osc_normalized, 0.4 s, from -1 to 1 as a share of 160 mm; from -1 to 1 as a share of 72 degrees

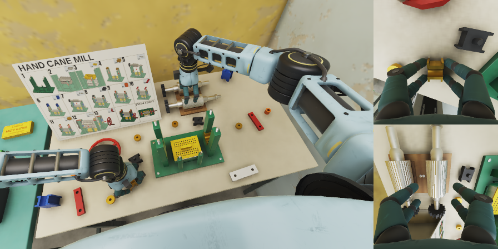R 570 -130 96, 0 0 -100, -100 0 0, 64, tips 19 -40 131, 19 40 131, -19 40 131, -19 -40 131. L 291 145 19, -1 0 -100, 47 -88 0, 31, tips 19 23 131, 19 -24 131, -19 -24 131, -19 23 131. Base. Camera 119 -15 651, 48 -12 -87, -23 -97 0

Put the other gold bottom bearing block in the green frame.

[0.000, 0.000, 0.000, 0.000, 0.000, 0.000, -0.14, 0.000, 0.000, 0.000, 0.000, 0.000, 0.000, 0.000, 0.000, 0.000, 0.000, 0.000, 0.000, 0.002, 0.002, -0.004, 0.000, 0.000, 0.000, 0.78, 0.000, -0.022, -0.006, 0.000, 0.029, -0.011, 0.000, 0.031, -0.006, 0.000, -0.033, -0.011, 0.000, 0.000, 0.000]
